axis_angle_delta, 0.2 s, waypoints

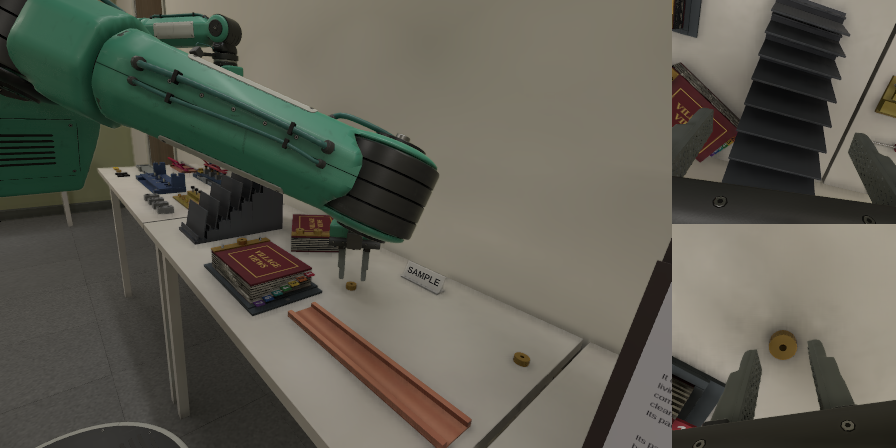R 572 -295 37, 0 0 -100, 62 -78 1, 38. L 543 197 363, 0 0 -100, 0 100 0, 110. Base. Camera 7 -773 395, 69 66 -31, 70 -71 6

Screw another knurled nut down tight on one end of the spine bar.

right position: 0.0 0.0 -0.7
left position: 0.0 0.0 0.0; rotation: 0.55 0.83 0.04 0.1
base: 0.0 0.0 0.0
